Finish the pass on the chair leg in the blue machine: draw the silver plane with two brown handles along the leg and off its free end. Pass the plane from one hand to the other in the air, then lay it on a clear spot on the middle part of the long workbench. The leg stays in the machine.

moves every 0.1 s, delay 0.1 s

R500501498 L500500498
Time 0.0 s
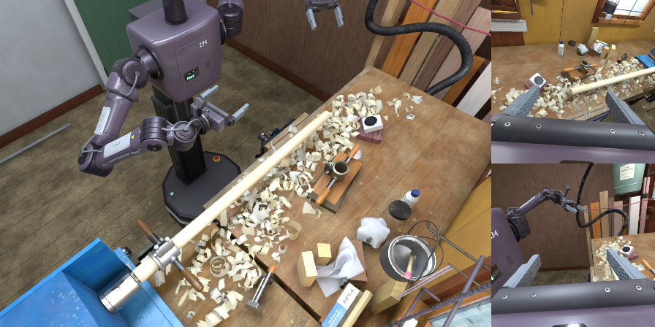C554 R489666433559507581580509441110e381698393 L578665528524550417407488466110e491655610

R498503499 L499502499
R500509499e502509499 L500509500e500509500
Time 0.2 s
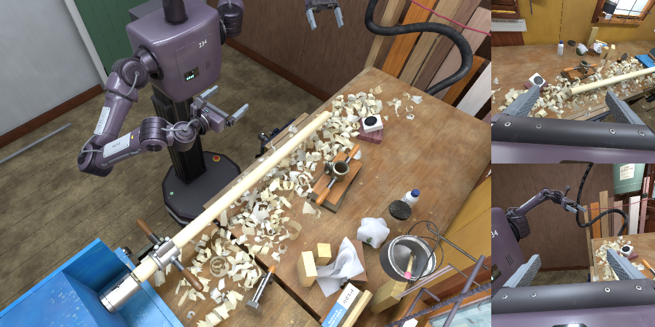C554 R488666433559507580580509441110e380698394 L578665528524550416407488466110e490655610

R503518497e504518499 L501518498e501518500
R504523496e502521500 L503522496e501520500
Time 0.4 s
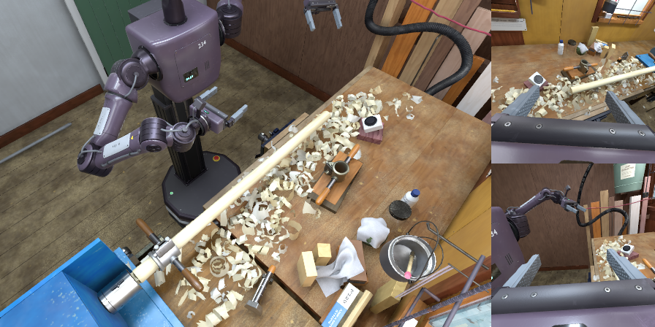C554 R488671433559507581580509441110e381702394 L577669528524549417407488466110e490659610

R502521497e500519500 L502520497e500518500
R499516498e501519499 L500516498e500518500
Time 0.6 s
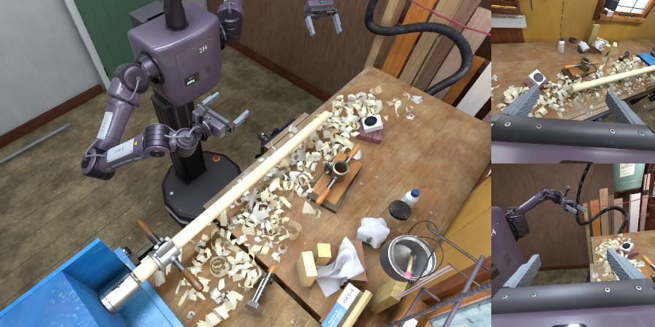C554 R489674433559507581580509441110e381704394 L578673528524550417407488466110e491661610

R499508498e502513499 L499508499e500512500
R499502499
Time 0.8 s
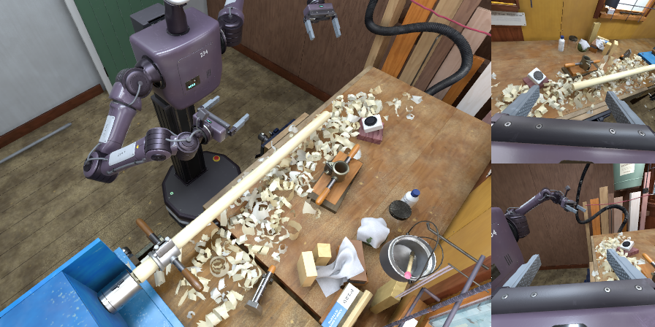C554 R489677433559507581580509441110e381709394 L578676528524549417407488466110e491666610

hold
hold
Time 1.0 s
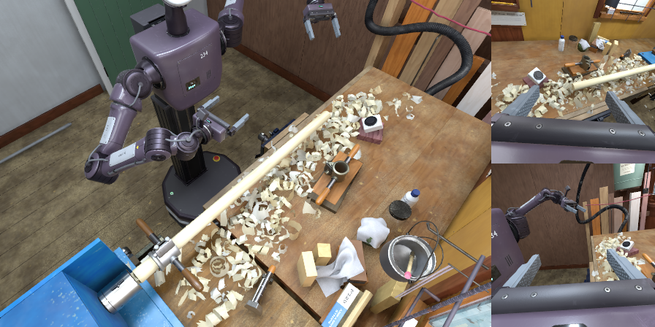C554 R489677433559507581580509441110e382710393 L578676528524549417407488466110e491667610

L499500498
R499501498500500500497
R494502493502503501500
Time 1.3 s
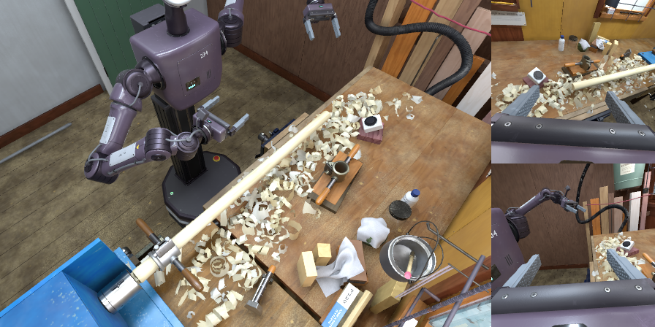C554 R489677433559507581580509441110e381710393 L578676528524549417407488466110e491666610

R487504486503506503500
R478506479505510504500
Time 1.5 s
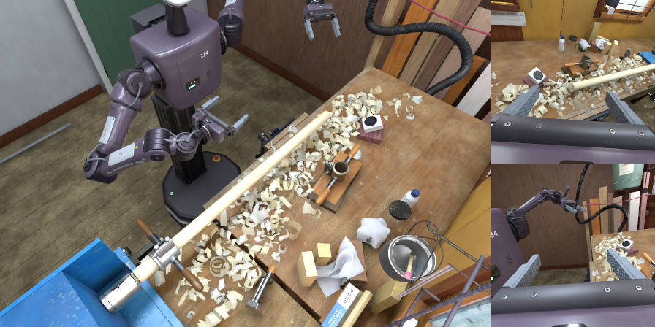C554 R488678432560506579579510439110e379710394 L578676528524549417407488466110e491667610

R472507474506512505500e464510528
R470508472507513506500e471516532
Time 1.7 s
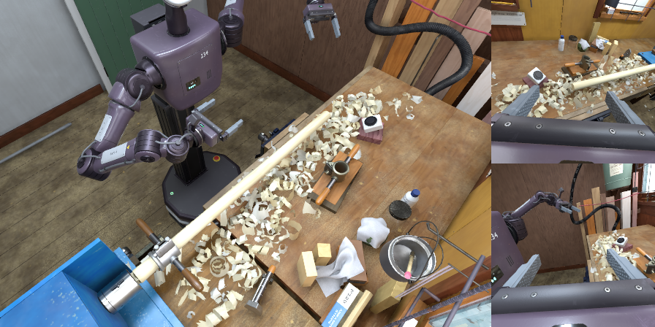C554 R483679427566506575574514434110e371710399 L578676528524549417407488466110e491667610

R470508471507514506500e477519534
R469508470507515506500e482519534
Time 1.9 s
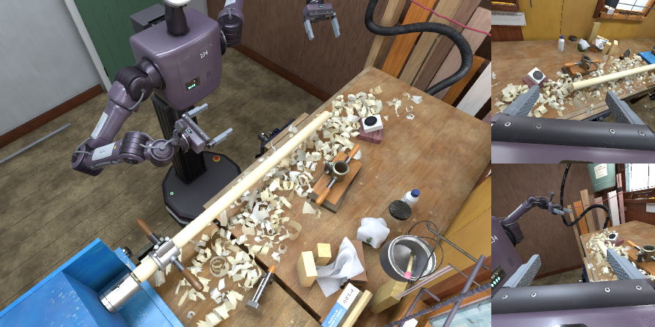C554 R476680421573505568566521427110e365714406 L578676528524549417407488466110e491666610

R468509469507515506477e486517532
R468509469507514506500e488512529
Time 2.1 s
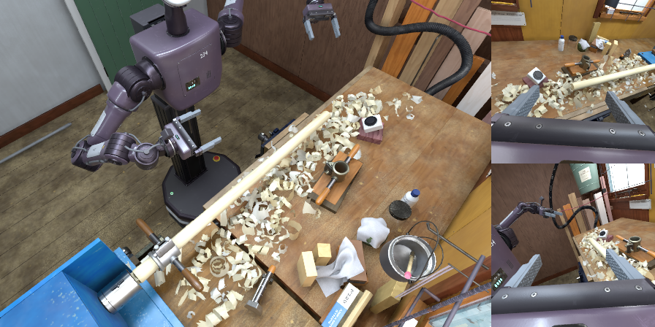C554 R469682415581505559555528422107e360718413 L578676528524549417407488466110e491667610

R468509468507514506485e483503528
R468510468507515506500e478495528
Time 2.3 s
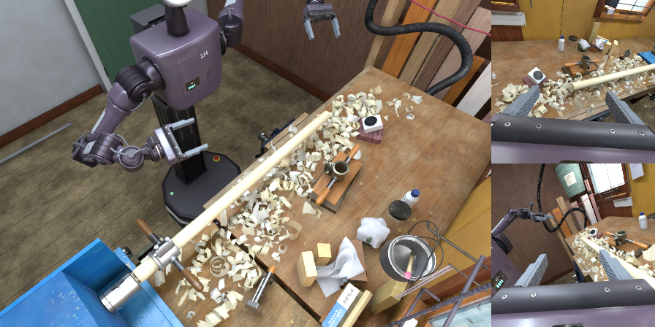C554 R462684409587506550545534418084e358721420 L578676528524549416407488466110e491667610

R468511468507515506494e478492528
R469513468507514506500e478488527
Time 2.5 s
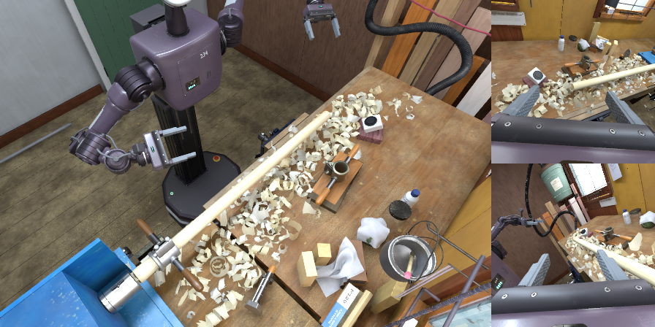C554 R454686402591508540533541415078e353720426 L578676528524549417407488466110e491666610

R470515467507514506494e481488524
R470517466507515506500e483487523 L501500498
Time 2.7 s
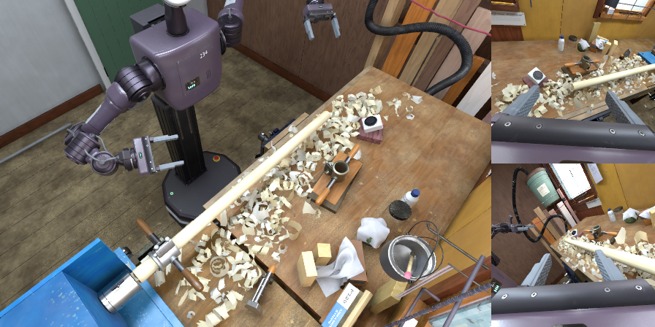C554 R447689395595511530522547414072e348717432 L578676528524549416407488466110e491666610

R470519466507515506500e486488521
R470521465507515506500e490491516
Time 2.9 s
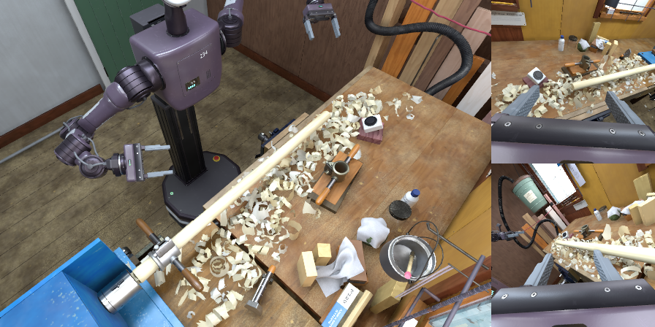C554 R440692388597514519509552415066e344714437 L578676528524549417407488466110e491666610

R470523464507515506497e494495512
R470525464507515506500
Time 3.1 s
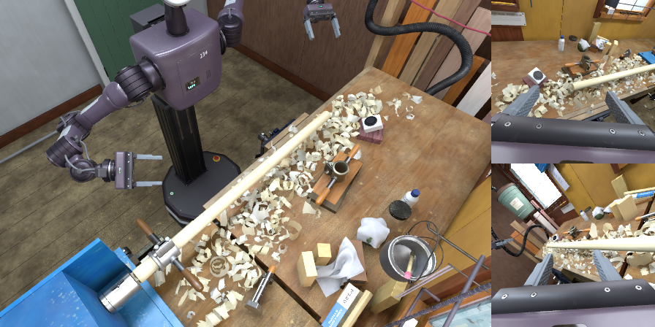C554 R433697381598518509497557418066e341712441 L578676528524549417407488466110e491666610

R471527464507515507500
R472530464507515507500
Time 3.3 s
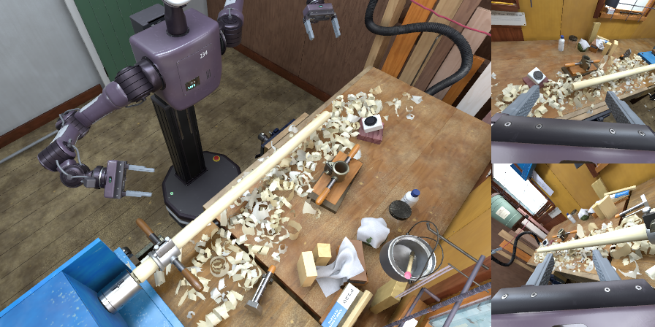C554 R426702373598522498485561422063e340711443 L578676528524549417407488466110e491666610

R473531464506514506500
R474531465506514506500
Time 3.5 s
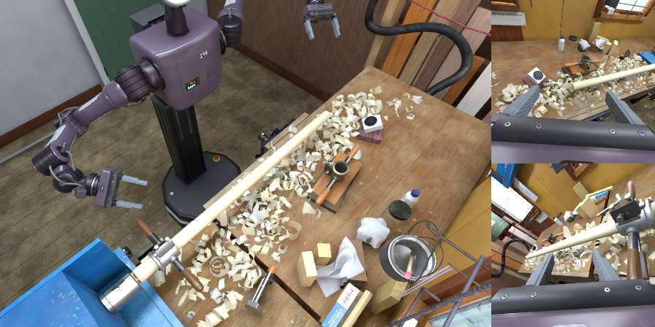C554 R420708365596527489473564428063e340709443 L578676528524549417407488466110e491666610

R476530467506513506497
R481524473505511504500
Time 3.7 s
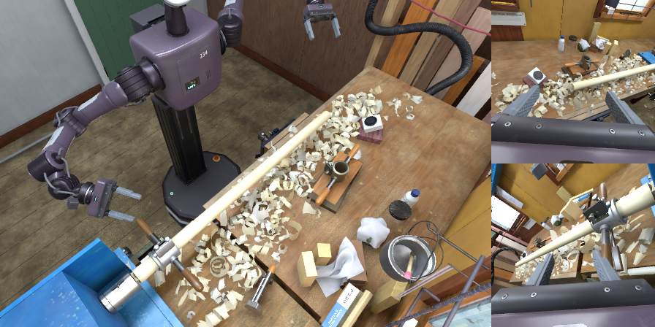C554 R414715358593532480463566434063e339709443 L578676528524549417407488466110e491666610

R487518481503508503500
R493510490502504502500
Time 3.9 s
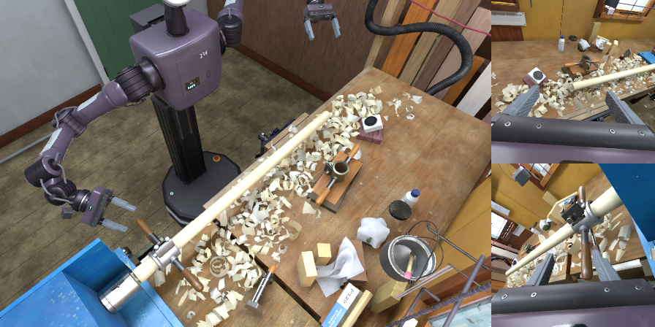C554 R409722351589536473455567441063e339708442 L578676528524549417407488466110e491666610

R498504496
hold
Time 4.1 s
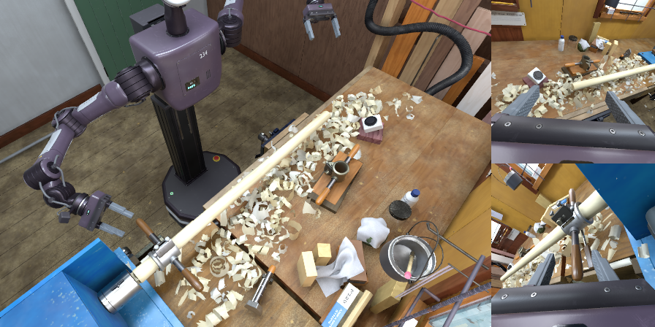C554 R407723350588538471453567443060e339708442 L578676528524549417407488466110e491666610

hold
hold
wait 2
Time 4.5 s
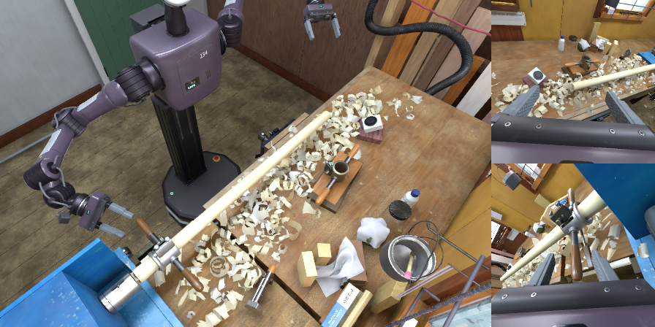C554 R408723350588538471453567443060e339708442 L578676528524549417407488466110e491666610

hold
R500501497
hold
R501501498
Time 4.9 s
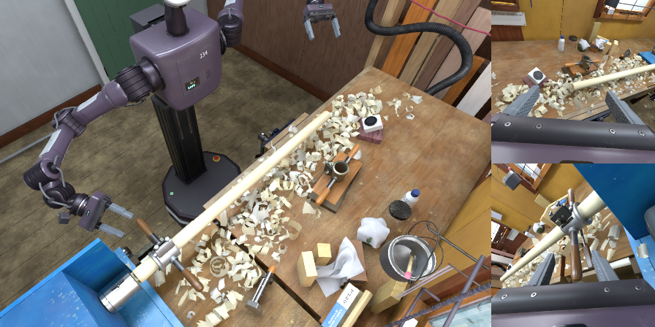C554 R407723349588538471453567443060e339708442 L578676528524549417407488466110e491666610

hold
hold
R511507495500500500495
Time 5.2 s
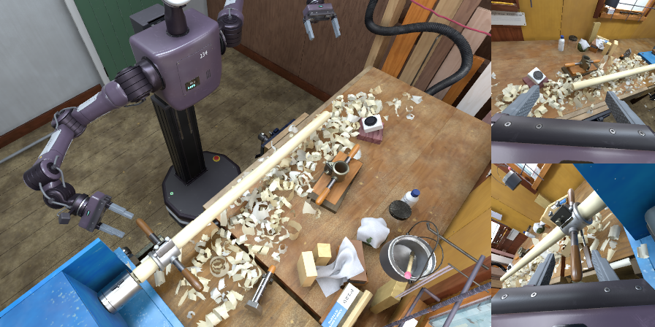C554 R408723349588538471453567443060e339708442 L578676528524549417407488466110e491666610

R522513491500500500487
R532516488
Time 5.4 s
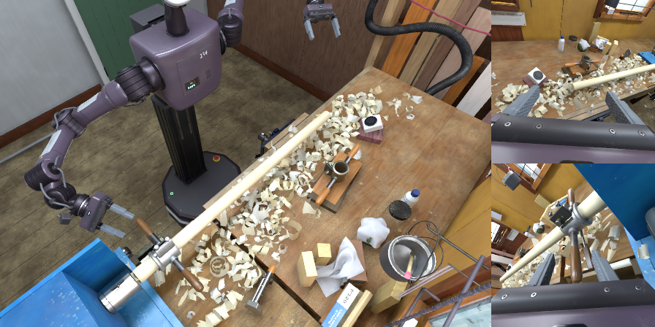C554 R410724349588538472453567443060e339708441 L578676528524549417407488466110e491666610

R536518488500501500483
R531516489
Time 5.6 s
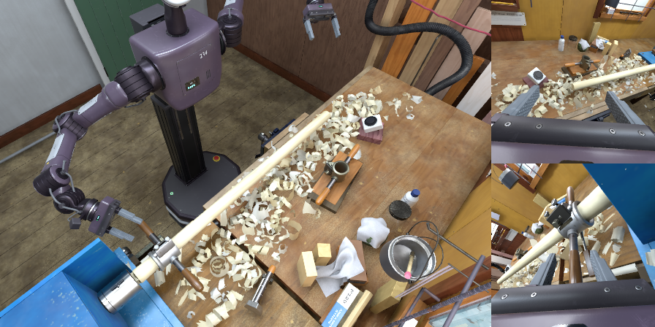C554 R416728346588538472453567443048e341709438 L578676528524549417407488466110e491666610

R524512491499500500496
R519510493
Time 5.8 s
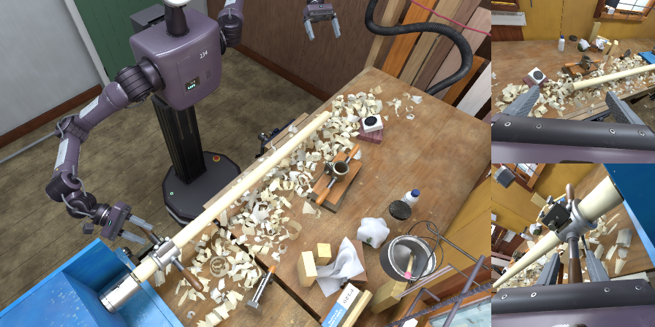C554 R425732344588538471452567443039e343711434 L578676528524550417407488466110e491666610

R515508493
R508505495
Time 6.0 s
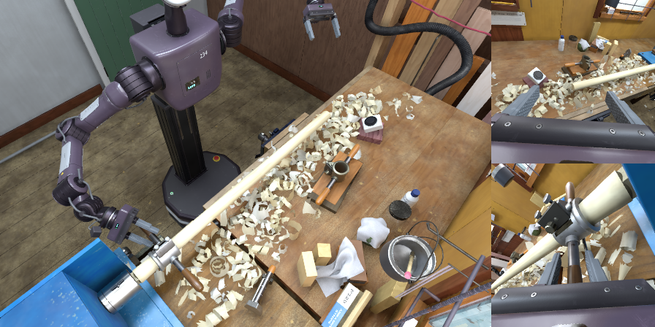C554 R428733343588538471453566442039e344711433 L578676528524550417407488466110e491666610

R502502498
R500501499
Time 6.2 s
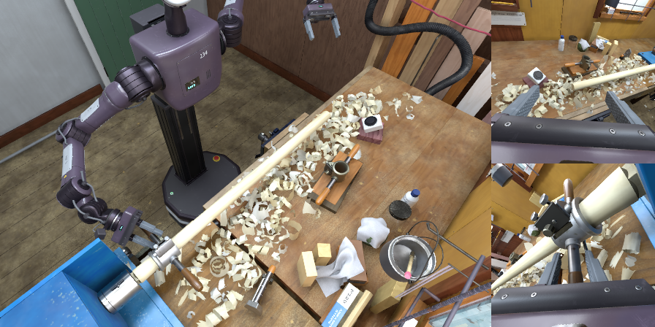C554 R430734342588538471453566442039e344712432 L578676528524550417407488466110e491666610

R500501499501500500461
hold
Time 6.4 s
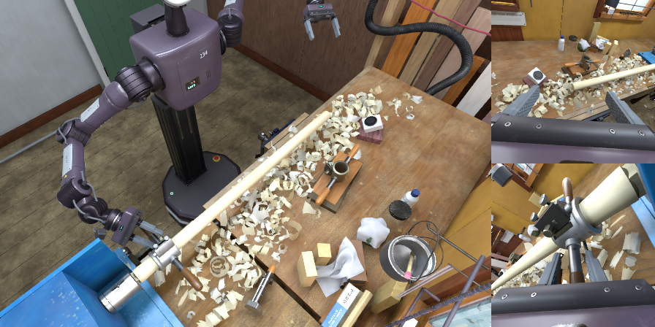C554 R430734342588538471453566442039e344712432 L578676528524549417407488466110e491666610

hold
hold
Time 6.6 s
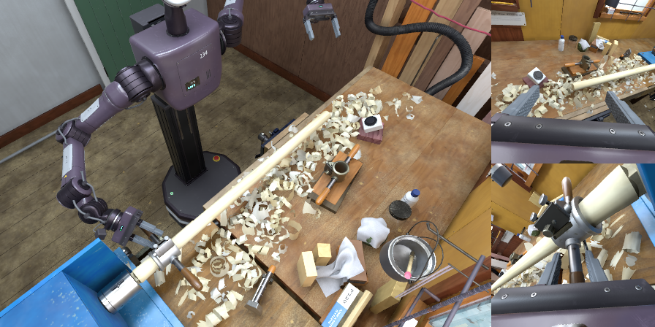C554 R431734342588538471453567443039e344712432 L578676528524549417407488466110e491666610

hold
hold
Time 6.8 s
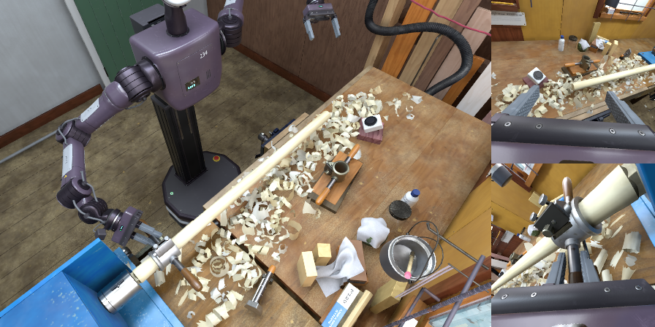C554 R430734342588538471453567443019e344712432 L578676528524549417407488466110e491666610

hold
hold
R507500506 L499500497500501499500
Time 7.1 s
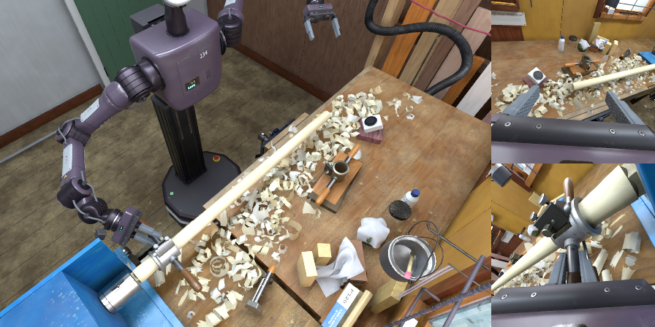C554 R430734342588538471453567443019e344712432 L578676528524549417407488466110e491666610

R516498515499500500500 L497500495500502499497
R525498524499499499500 L496500494501503499500
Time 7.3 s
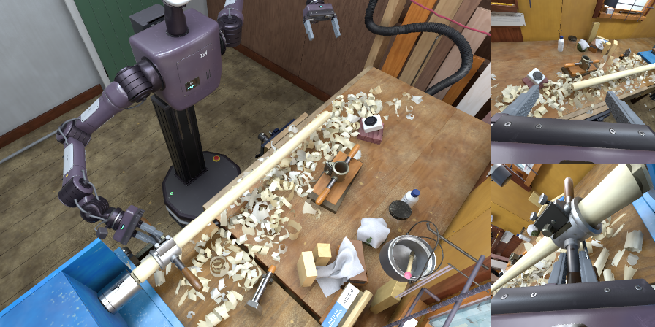C554 R432734344588539471452567443019e344712432 L577676527524549416406489467110e491666610

R529498529 L496500494501504498495
R531499531 L495501493500505498500
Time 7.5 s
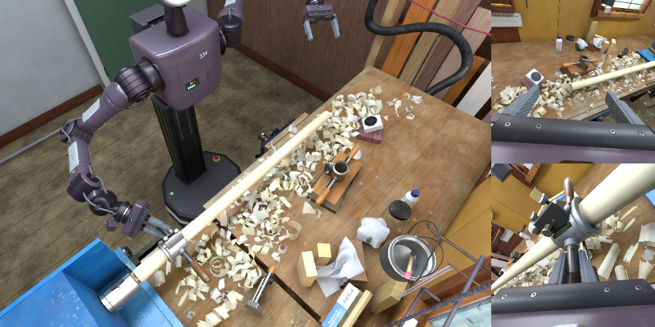C554 R438734350588539471452567443019e345714435 L577676526522550416405490469110e491666610

R532500533 L493501491500505497500
R533500533499499498500 L492500490501505497497
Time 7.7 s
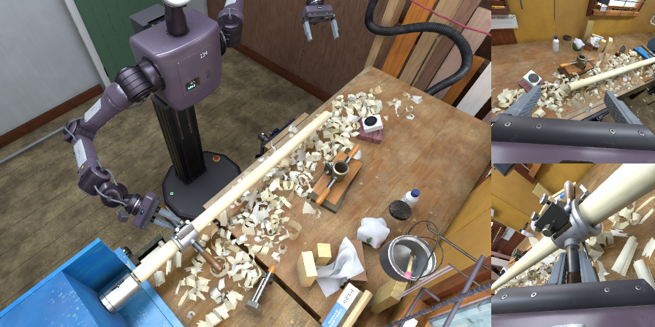C554 R445735357588539471452566443019e345717438 L575676525520549415404491473105e491666610

R532499532 L492499489501506497494
R532499532 L492500489500507496500
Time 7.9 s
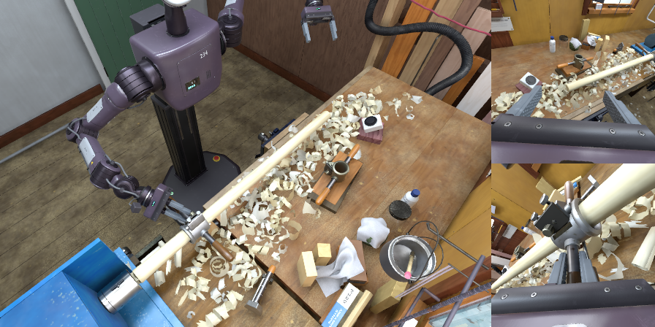C554 R453735365588538472452567443019e346719441 L573676523518549415403494476099e491666610

R533499533 L492501489500507496497
R533499534 L491500490501506497500
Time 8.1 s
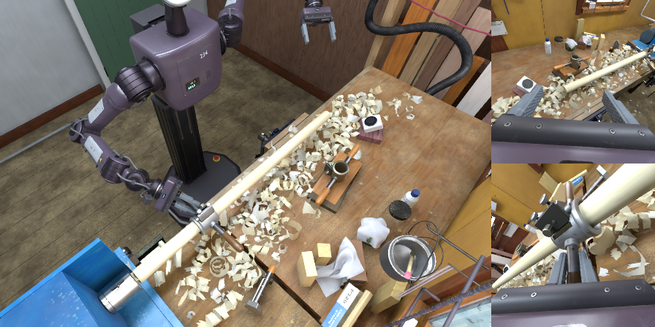C554 R462735374588539471452566443019e348722444 L571676520514549414401498483096e492666610

R533500534 L491500490501506497497
R535500535 L492500489500506497500
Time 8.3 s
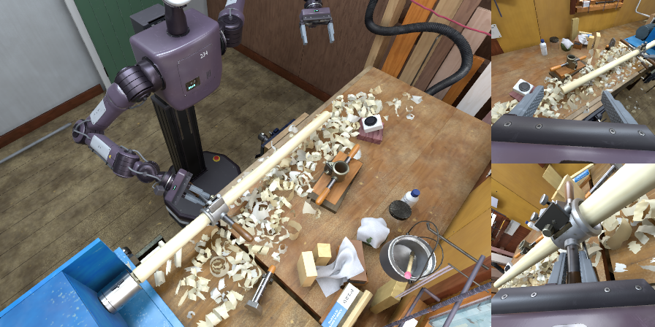C554 R468735380588539471452566443019e349723444 L570676519512549414401500486093e493666610

R536499536 L492500489500506497497
R535500537 L492500489501507497500
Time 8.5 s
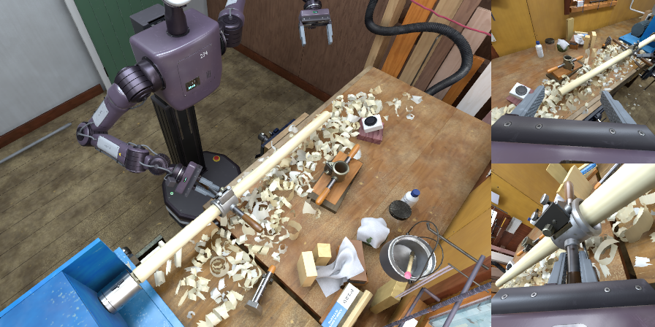C554 R476736388588538471452566443019e351726445 L568676517509549413400502491090e493666610

R535500537e521520512 L491500489501507496497
R536500536e525522516 L492500490500506496500
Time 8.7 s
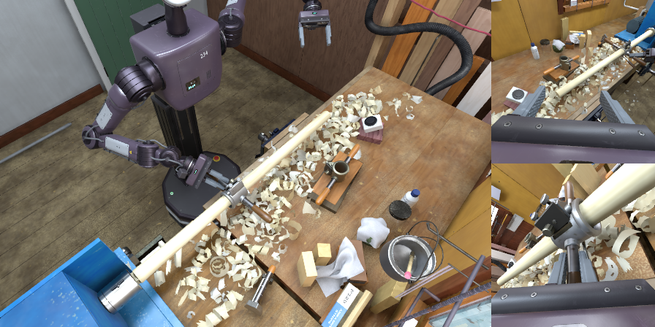C554 R484736397588539471452566442019e355729445 L566676515505549413400505497087e494665610

R536500536e527522519 L492500490500506497497
R535500537e529520523 L491500490501507497500
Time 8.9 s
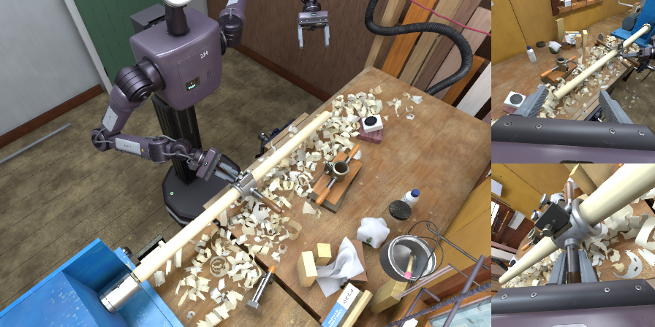C554 R492736405588538471452566442019e361734448 L564676513503549413400508501084e495665610

R535500537e530518526 L491500490501507496497
R535500537e531515526 L492500490500506497500
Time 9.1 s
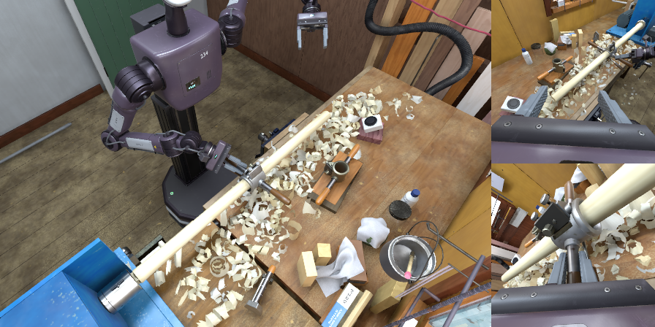C554 R500736413588538471452566442019e368739452 L562676511499550413401510507081e496665609

R535500536e532512523 L492500490500506497500
R536501536e534510520 L493500491501505497500
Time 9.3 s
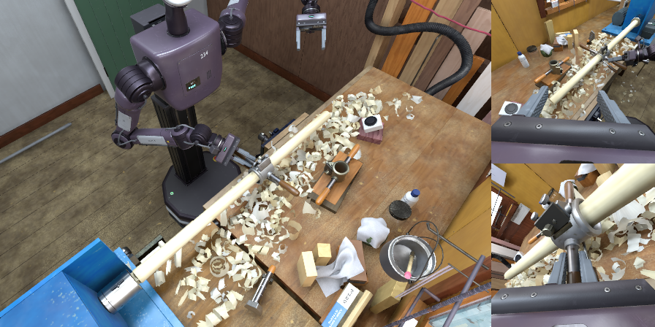C554 R508737422588538471452566442019e375743458 L561676509497550413401513511081e497665609

R536501536499499499500e536509518 L494500492501504498497
R535500536e536507517 L495500493500504498500
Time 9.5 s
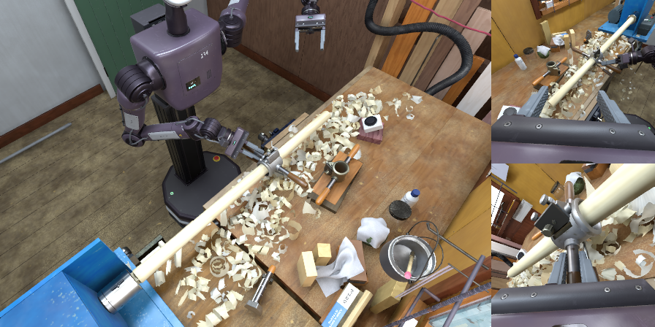C554 R517737430588538471453567442019e384745463 L559676507495551414402515515078e498664609

R533500534e534505508 L496500493500503498500
R527500527e527503501 L497500495500502499500
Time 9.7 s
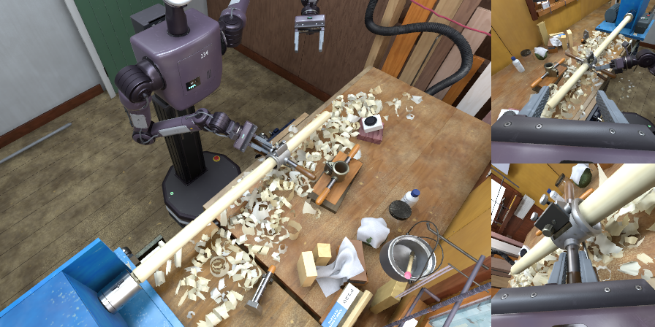C554 R525737438588538472453566442019e392747467 L558676506493551414403516518078e499664609

R518499518e519503495 L497500496500502499500
R508499509
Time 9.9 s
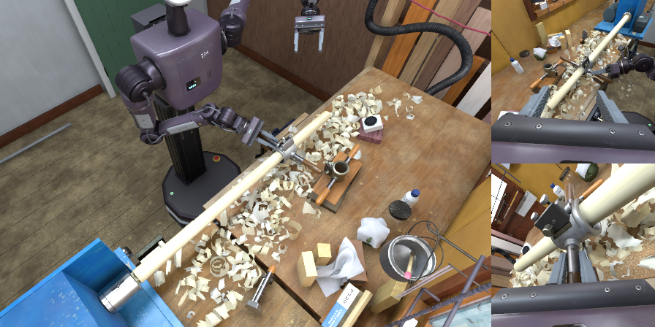C554 R531737445588538472453566442019e401748466 L558676505492551414403517520078e500664609

hold
hold
